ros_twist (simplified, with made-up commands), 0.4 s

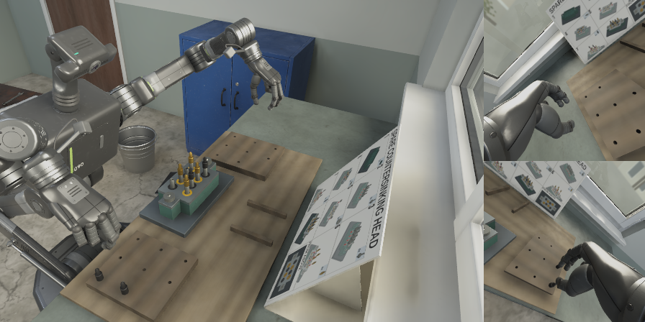R 482 -281 136, 1 0 -100, 100 -3 1, 21, tips 15 29 124, 23 65 126, 6 65 125, -10 40 66, -21 39 59. L 564 345 164, 0 0 -100, -100 4 0, 37, tips 15 -21 124, 24 -72 125, 6 -73 125, -10 -40 66, -21 -39 60. Base. Camera 875 -550 633, -31 74 -60, 91 42 5

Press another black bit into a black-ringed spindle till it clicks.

right_twist: {linear: {x: -0.005, y: -0.047, z: -0.156}, angular: {x: 0.02, y: 0.02, z: 0.00}}
right_gripper: {position: 0.021}
right_thumb: {thumb_x: 0.000, thumb_y: 0.000, thumb_z: 0.000}
right_index: {index_x: 0.000, index_y: 0.000, index_z: 0.000}
right_middle: {middle_x: 0.000, middle_y: 0.000, middle_z: 0.000}
right_ring: {ring_x: 0.000, ring_y: 0.000, ring_z: 0.000}
right_little: {little_x: 0.000, little_y: 0.000, little_z: 0.000}
left_twist: {linear: {x: 0.000, y: -0.001, z: 0.000}, angular: {x: 0.00, y: 0.00, z: 0.00}}
left_gripper: {position: 0.036}
left_thumb: {thumb_x: 0.000, thumb_y: 0.000, thumb_z: 0.000}
left_index: {index_x: 0.000, index_y: 0.000, index_z: 0.000}
left_middle: {middle_x: 0.000, middle_y: 0.000, middle_z: 0.000}
left_ring: {ring_x: 0.000, ring_y: 0.000, ring_z: 0.000}
left_little: {little_x: 0.000, little_y: 0.000, little_z: 0.000}
cmd_vel: {linear: {x: 0.000, y: 0.000}, angular: {z: 0.000}}
